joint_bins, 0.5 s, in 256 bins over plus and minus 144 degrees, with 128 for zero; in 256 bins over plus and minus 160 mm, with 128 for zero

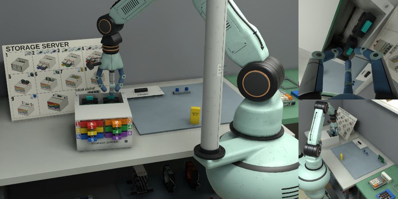R joints -35 33 94 -4 49 54, 440 309 151, 2 0 -100, 96 -28 2, 35, tips 0 -26 146, 22 13 147, -22 13 147. Torso joints 317. Base. Camera -859 803 763, 81 -41 -43, -44 -90 2

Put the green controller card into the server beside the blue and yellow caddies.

135 125 132 129 126 120 32 128 135 128 122 124 127 134 124 127 128 128 128 128
